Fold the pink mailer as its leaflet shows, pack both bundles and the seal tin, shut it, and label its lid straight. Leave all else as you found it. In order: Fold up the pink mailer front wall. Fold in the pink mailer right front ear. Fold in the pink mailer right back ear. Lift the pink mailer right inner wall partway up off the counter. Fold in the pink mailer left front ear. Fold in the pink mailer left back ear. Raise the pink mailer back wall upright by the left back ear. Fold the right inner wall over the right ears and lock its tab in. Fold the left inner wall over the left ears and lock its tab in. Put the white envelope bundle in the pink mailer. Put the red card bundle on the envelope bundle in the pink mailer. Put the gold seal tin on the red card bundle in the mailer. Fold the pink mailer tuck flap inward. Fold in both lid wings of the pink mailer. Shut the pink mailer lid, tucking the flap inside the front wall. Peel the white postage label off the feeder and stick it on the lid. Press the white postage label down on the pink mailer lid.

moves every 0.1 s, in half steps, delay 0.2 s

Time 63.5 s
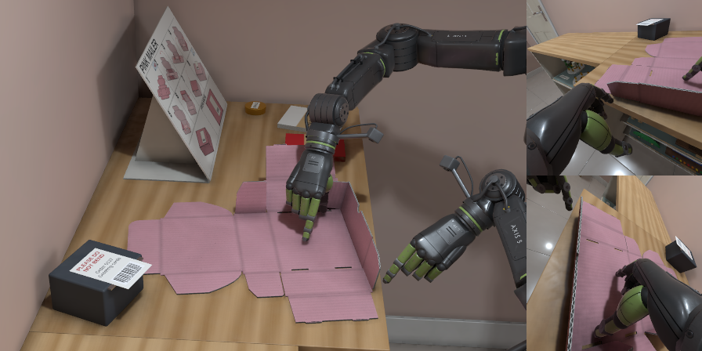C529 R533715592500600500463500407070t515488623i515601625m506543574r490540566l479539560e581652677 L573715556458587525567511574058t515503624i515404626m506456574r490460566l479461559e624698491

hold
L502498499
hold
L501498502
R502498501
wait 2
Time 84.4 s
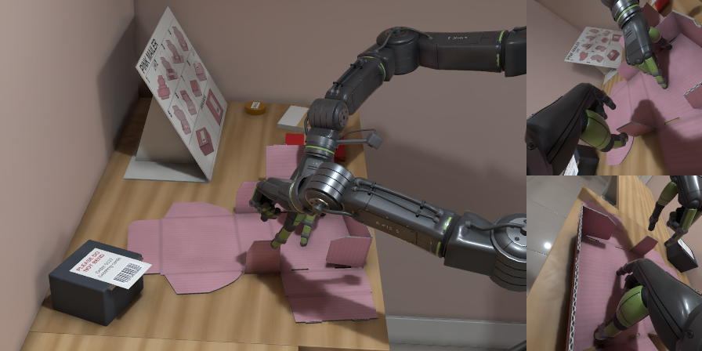C529 R532717592499600500463499407074t515484621i515605624m506543574r490540566l479539560e581654676 L511696556465592515527525407032t515485624i515421626m506457574r490460566l479461560e597661490

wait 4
L498500499510492491500t500512500i500488500
L497500497518482482500t500520500i500481500
L496500495521478479500i500482500
L496498493521478481500
L496500493521478481500
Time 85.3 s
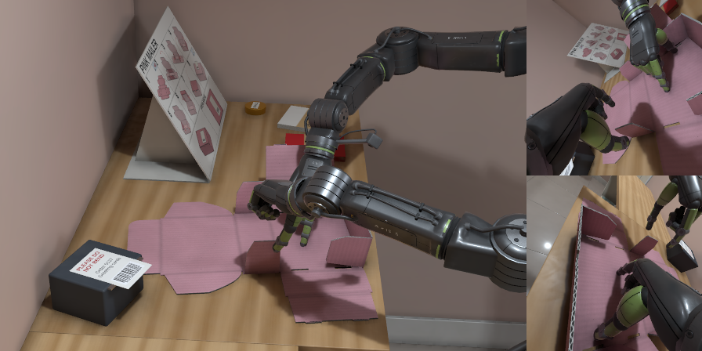C529 R532717592499600500463499407074t515484621i515605624m506543574r490540566l479539560e581654676 L511697556470594519535529411047t515496625i515410626m506457574r490460566l479461560e597662490

L496500495521476481500
L496502495521478481500e506498492
L496500495521478481500
L496500493519478482500
L498502494519478480500
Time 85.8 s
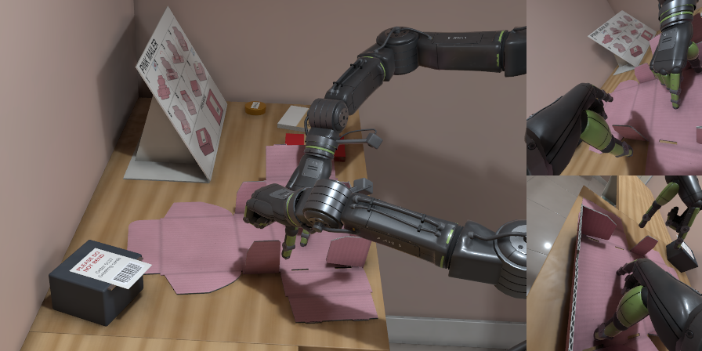C529 R532717592499600499463499407074t515484621i515604624m506543574r490540566l479539560e581654676 L510697555483593533559537428062t515506624i515400626m506457574r490460566l479461560e599663488

L496502495521478481500
L496502495521478481500
L498502494521478481500
L498502494521478481500
Ri500487503 L498502492521478481500
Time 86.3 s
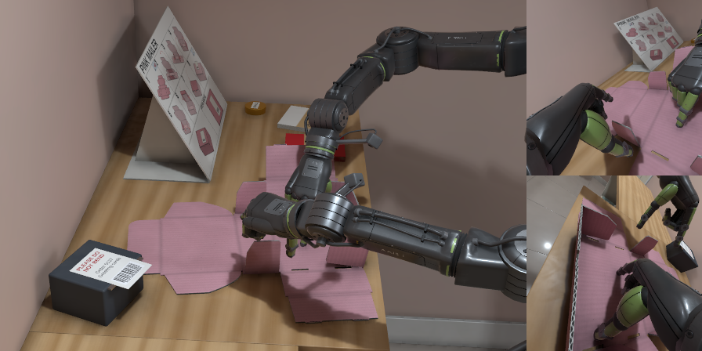C529 R532717592499600499463499407074t515484621i515604624m506543574r490540566l479539560e581654676 L509697553491587548579535451062t515506624i515400626m506457574r490460566l479461560e600664487

L498502494521478479500
L496502495521478479500
L496502495519478482500
L498504494519478482500
L499506496521478481500
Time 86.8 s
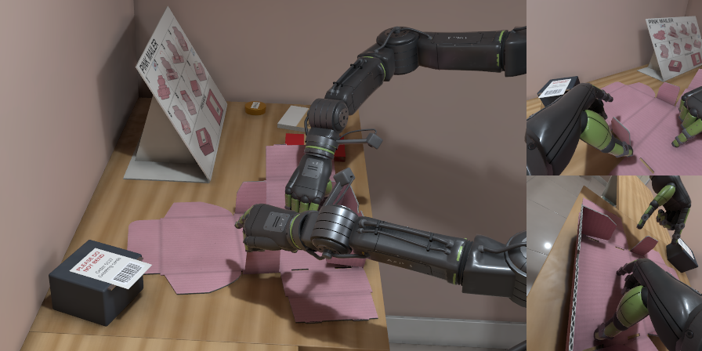C529 R532717592499600499463499407074t515484621i515604624m506543574r490540566l479539560e581654676 L509698552495577564593526476062t515506624i515400626m506457574r490460566l479461560e602665485

L499506498521478481500
Ri501487503 L499508498521478479500
L498510499521478481500
L498516501519480482500
L497534509511488488500
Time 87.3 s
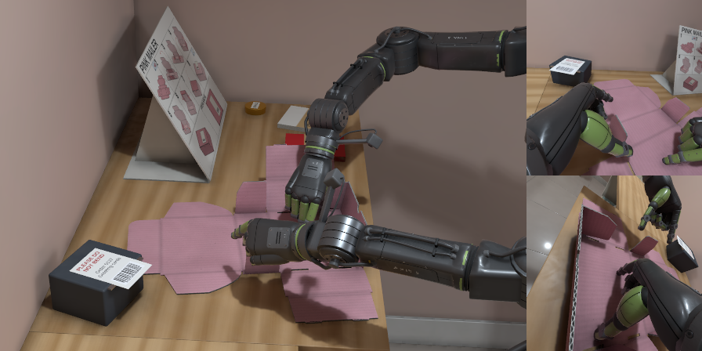C529 R532717592499600499463499407074t515484621i515604624m506543574r490540566l479539560e581654676 L509699551494564576600510500062t515506624i515400626m506457574r490460566l479461560e604665483

L496550520503494497500e493518517
L497556526e492524521
L497552524500500500500e491530526
L498532513
L499510504
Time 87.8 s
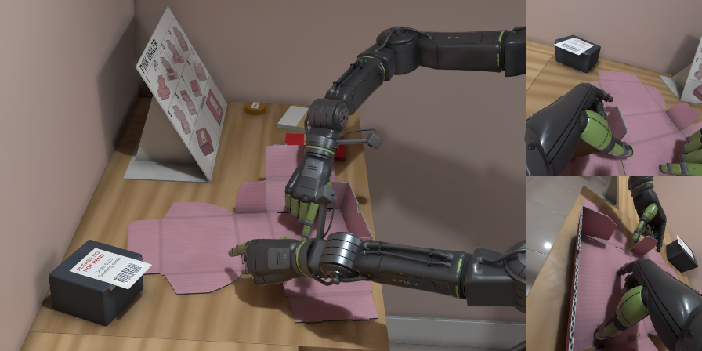C529 R532717592499600499463499407074t515484621i515604624m506543574r490540566l479539560e581654676 L508709555491557581599501511062t515506624i515400626m506457574r490460566l479461560e604669485

hold
L501498502
hold
hold
hold
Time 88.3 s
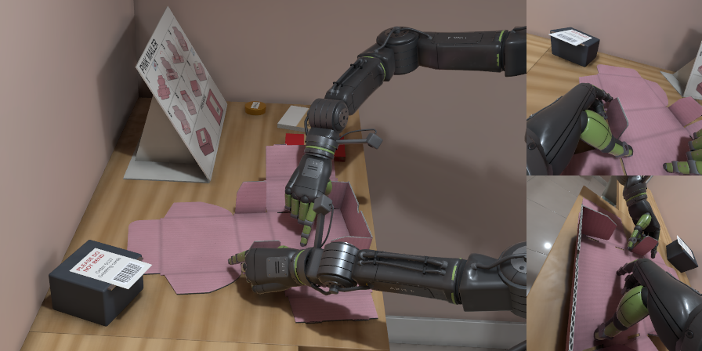C529 R532717592499600499463499407074t515484621i515604624m506543574r490540566l479539560e581654676 L507714557491557582599500511062t515506624i515400626m506457574r490460566l479461560e603672488

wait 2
L515504502506500500500
L530506503511500501500
L528496502515500502500
L518480503518500503500
L520474504523502501500i500503500
L526468504529502499500i500505501
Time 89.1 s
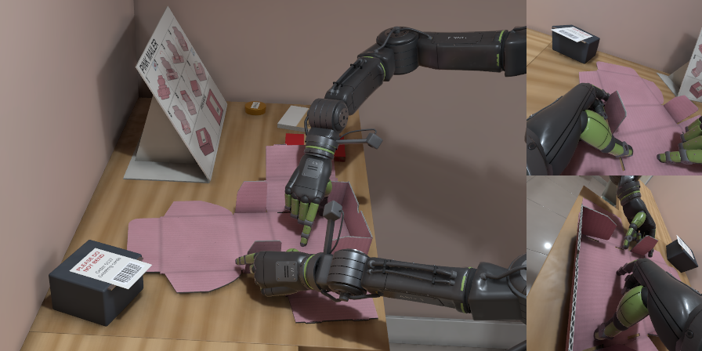C529 R532717592499600499463499407074t515484621i515604624m506543574r490540566l479539560e581654676 L512713557490551585599500511063t515506624i515398625m506457574r490460566l479461560e607675485

L528470504527500498500
L526476504522500497500i500507502
L525480507520500496500i500508502
L528482508519500494500i500510502
L538482509518500490500i500511503
